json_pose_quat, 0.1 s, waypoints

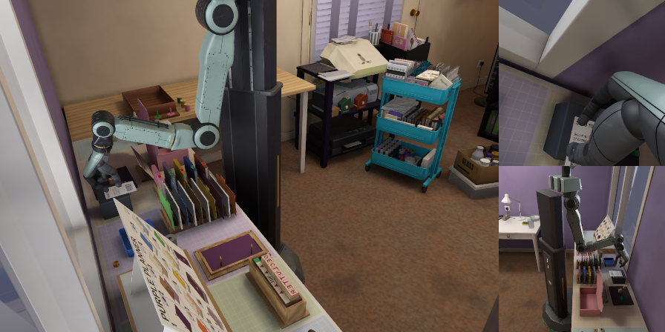R 374 -332 137, -33 19 -92, 45 -83 -33, 17, tips 19 31 148, 20 82 150, 8 53 89, -14 48 79. Base. Camera 1169 617 888, -77 -37 -52, -42 91 -4
{"arm": {"position": [0.374, -0.332, 0.137], "rotation": [0.139, -0.946, -0.258, 0.135], "gripper": 0.017, "thumb": [0.019, 0.031, 0.148], "index": [0.020, 0.082, 0.150], "middle": [0.008, 0.053, 0.089], "ring": [-0.014, 0.048, 0.079]}, "base": [0.000, 0.000, 0.000]}

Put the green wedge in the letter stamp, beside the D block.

{"arm": {"position": [0.341, -0.377, 0.137], "rotation": [0.121, -0.979, -0.125, 0.110], "index": [0.020, 0.081, 0.150], "middle": [0.008, 0.053, 0.088]}, "base": [0.000, 0.000, 0.001]}
